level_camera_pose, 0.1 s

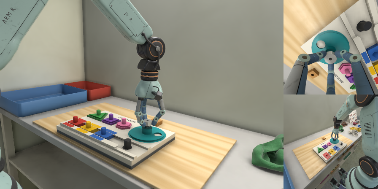R 29 262 677, 0 100 0, -98 0 22, 26, tips 0 -21 146, 18 10 147, -18 11 146. Base. Camera 1130, 1 24 97, 100 -3 0
R507566419500600500402500522026t500500500i500500500m500500500 B500500500

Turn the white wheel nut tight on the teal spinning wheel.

R507566419500600501419500559011t500508497i488493494m510494495
